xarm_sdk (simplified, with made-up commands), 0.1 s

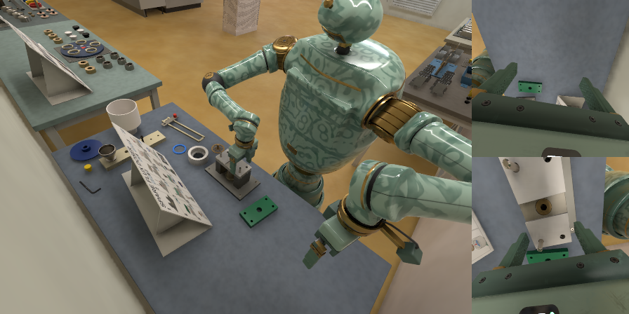R 369 -43 116, 0 0 -100, -97 -25 0, 80. L 435 389 329, 0 1 -100, 100 0 0, 110. Base. Camera 730 436 792, -39 -57 -73, -86 50 7
right.set_servo_cartesian([368.9, -43.1, 115.7, 179.9, -0.1, -75.8])
right.set_gripper_position(617)
left.set_servo_cartesian([434.7, 388.6, 328.9, 180.0, -0.5, 90.1])
left.set_gripper_position(850)
base.move(0.0, 0.0, 0.0)

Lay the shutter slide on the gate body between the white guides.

right.set_servo_cartesian([374.0, -49.3, 155.3, 179.8, -0.1, -84.3])
left.set_servo_cartesian([434.7, 388.7, 329.0, 180.0, -0.5, 89.9])
